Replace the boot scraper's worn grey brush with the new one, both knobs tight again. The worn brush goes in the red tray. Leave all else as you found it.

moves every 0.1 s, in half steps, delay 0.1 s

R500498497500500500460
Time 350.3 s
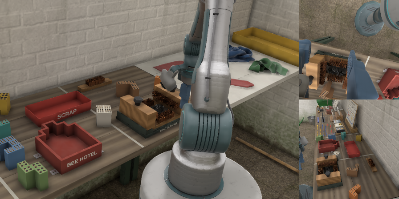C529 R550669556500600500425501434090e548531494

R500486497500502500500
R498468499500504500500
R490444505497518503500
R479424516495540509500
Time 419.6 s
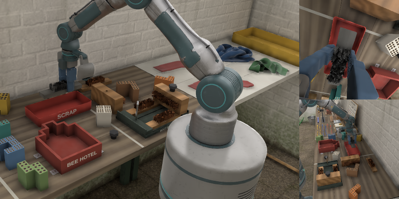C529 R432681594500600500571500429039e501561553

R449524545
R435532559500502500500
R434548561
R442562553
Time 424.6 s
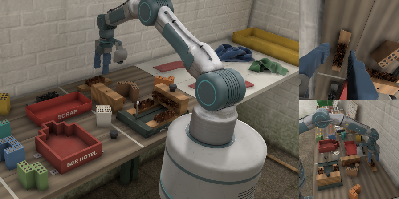C529 R463690661501600500570499429052e514586589

R497480494500500500496
R490462485
R467460459
R446474435
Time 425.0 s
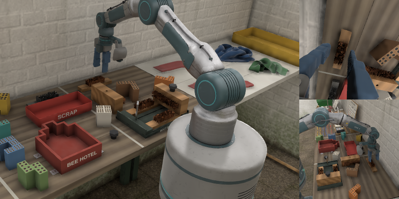C529 R462686660501600500570499429048e514584588

R430488423
R426494419
R427498417
R427498417
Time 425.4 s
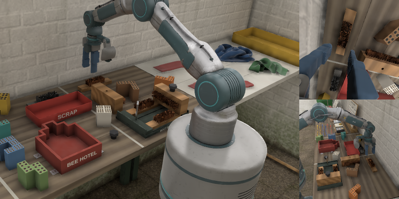C529 R448683645501600500570500429048e507580580

R429498419
R429496419
R429496419
R429498419
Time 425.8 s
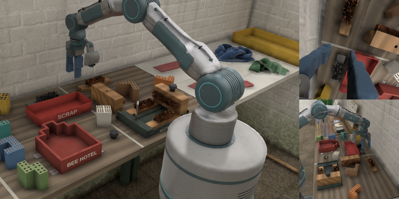C529 R432683628501600500570500428048e499579571

R431508421500500503500
R438518428
R461528454
R484532479
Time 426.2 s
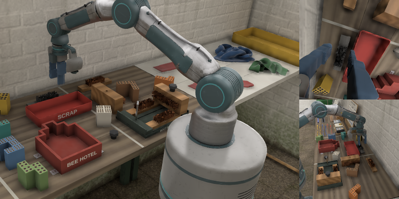C529 R417685611500600500570500428048e491582563

R499522496
R501506499
hold
hold
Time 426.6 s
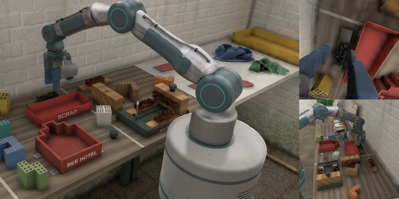C529 R414690609500600500570500428048e489586562

hold
R504498501
hold
R504498501
R506498503
